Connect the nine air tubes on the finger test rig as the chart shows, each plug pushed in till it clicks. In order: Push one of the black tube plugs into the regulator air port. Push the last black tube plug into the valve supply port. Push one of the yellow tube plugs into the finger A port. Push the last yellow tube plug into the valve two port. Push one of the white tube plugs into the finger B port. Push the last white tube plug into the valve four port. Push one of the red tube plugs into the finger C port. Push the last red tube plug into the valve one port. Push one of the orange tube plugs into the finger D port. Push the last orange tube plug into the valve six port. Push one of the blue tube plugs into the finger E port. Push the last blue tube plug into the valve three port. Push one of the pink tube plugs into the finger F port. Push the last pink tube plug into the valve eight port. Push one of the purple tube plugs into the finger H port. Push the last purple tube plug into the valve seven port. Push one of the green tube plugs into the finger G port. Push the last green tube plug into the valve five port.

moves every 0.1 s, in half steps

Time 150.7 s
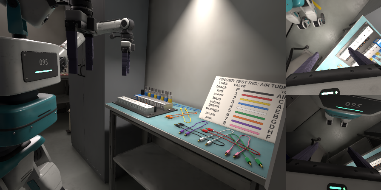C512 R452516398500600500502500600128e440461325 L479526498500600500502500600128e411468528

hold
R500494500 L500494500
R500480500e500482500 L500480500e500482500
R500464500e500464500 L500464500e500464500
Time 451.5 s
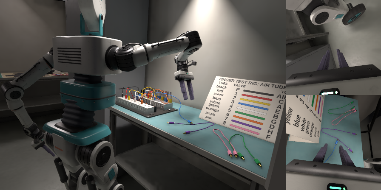C512 R576560500521586453419489443050e558481460 L357678528542585532429552453030e333553473

R503516421478504470500
R502522433478506468500
R502540449481504474500
R501568474488502485500e505540528
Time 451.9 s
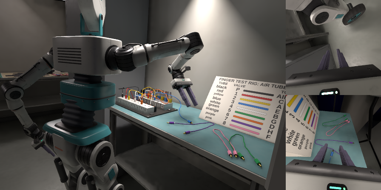C512 R577566485537571440416499446050e559483459 L357678528542585532429552453030e333553473

R501564488493502493500e505540524
R500532496e503524510
Re502506498
hold
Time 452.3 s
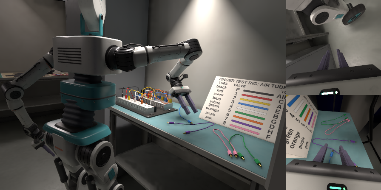C512 R577575483539568438415500447050e560489462 L357678528542585532429552453030e333553473

hold
R500502500
hold
R500500500
hold
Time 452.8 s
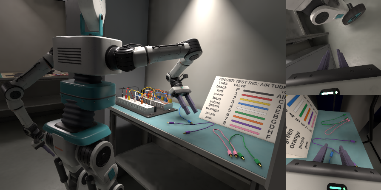C512 R577575483539568438415500447050e560489462 L357678528542585532429552453030e333553473

R498512504500502500475
R495536513500508500500
R496548515500510500500
R496546515500508500500
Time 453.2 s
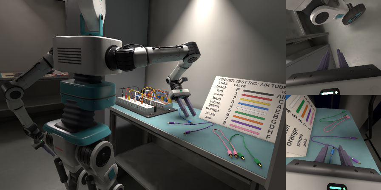C512 R576581485536568436413500451033e559493467 L357678528542585532429552453030e333553473

R495540511e499530512
R497534506502502500500e501528506
R500524502e500520504
hold
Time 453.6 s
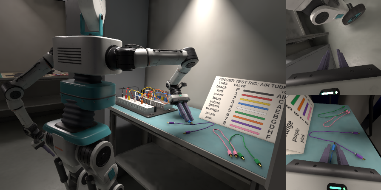C512 R576589487534568435411500453025e559499470 L357678528542585532429552453030e333553473

hold
R500502500500498502475
hold
hold
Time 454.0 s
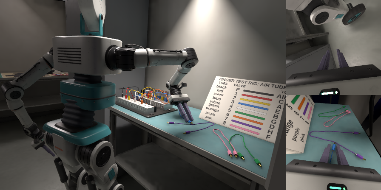C512 R576589487534568435412500453025e559499470 L357678528542585532429552453030e333553473

hold
hold
R498502500
hold
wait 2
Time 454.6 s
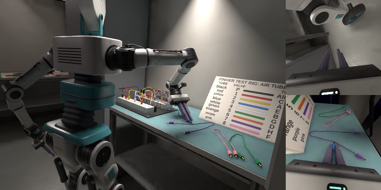C512 R576589487535568435412500453012e559499470 L357678528542585532429552453030e333553473

R496468504515500504500
R491436511527500509500
R488434516535500510500
R486454518535500508500
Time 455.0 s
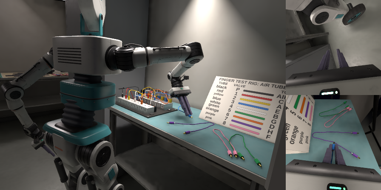C512 R574578489531580449412504452012e561492456 L357678528542585532429552453030e333553473

R484464520535502506500
R482466522535502506500
R481464526537500506500
R479462527537498504500
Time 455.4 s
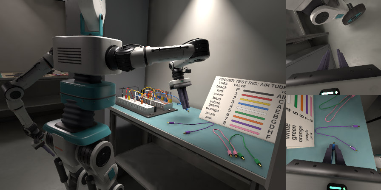C512 R570570494527593473412513455012e562491440 L357678528542585532429552453030e333553473

R477458529537498504500
R475452531537500504500
R471446531537500504500
R470440534536498502500
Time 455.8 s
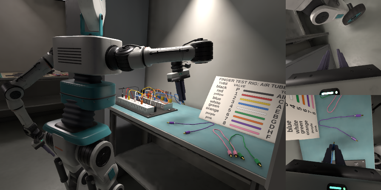C512 R565561500525597498412522459012e560493426 L357678528542585532429552453030e333553473

R470432536536500498500
R466426538536504494500
R464420540535506492500
R465418542533508490500e496478500
